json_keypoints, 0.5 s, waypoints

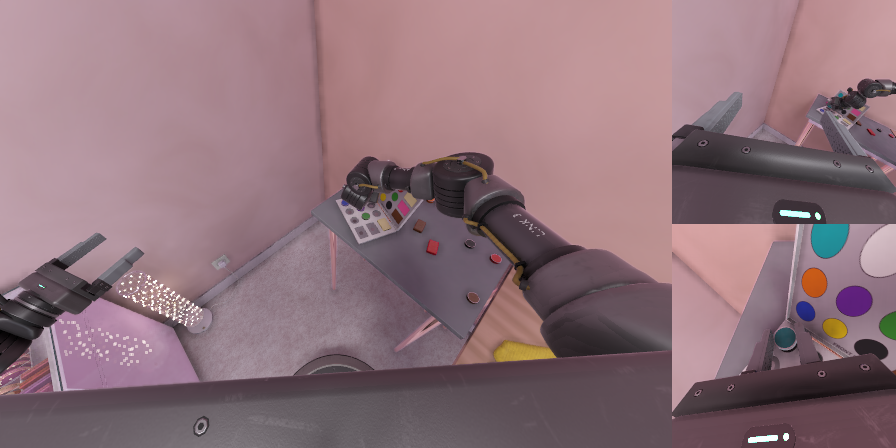R 735 -156 46, 70 -31 -64, -41 -91 0, 30. L 391 436 255, 91 -41 -7, -40 -91 9, 110. Camera 125 -4 648, 61 -3 -79, -6 -100 0
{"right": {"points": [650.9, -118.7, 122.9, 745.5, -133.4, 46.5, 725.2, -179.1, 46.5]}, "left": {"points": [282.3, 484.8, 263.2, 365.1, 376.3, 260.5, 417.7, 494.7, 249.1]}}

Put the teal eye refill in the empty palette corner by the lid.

{"right": {"points": [651.6, -118.6, 109.0, 744.1, -137.9, 32.5, 728.0, -174.3, 32.5]}, "left": {"points": [282.3, 484.6, 263.3, 365.1, 376.1, 260.6, 417.7, 494.4, 249.2]}}
